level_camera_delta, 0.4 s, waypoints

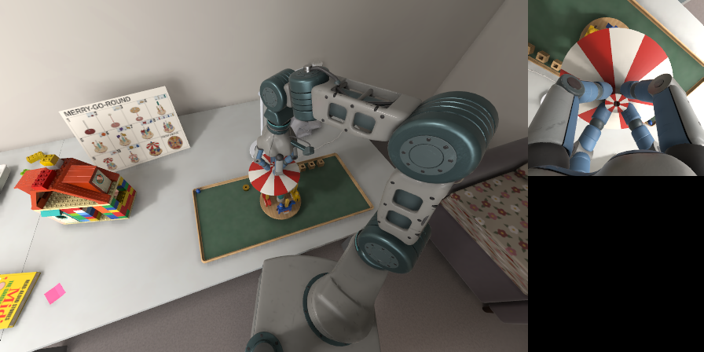R 35 513 400, -1 100 0, -99 -1 -12, 23, tips 0 -20 156, 21 0 157, 0 22 157, -21 0 157. Base. Head 8 55. Camera 1525, 0 82 57, 100 0 0

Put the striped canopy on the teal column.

R535517506500500499485t500515492i475500486m500474485r525500486 B500500500
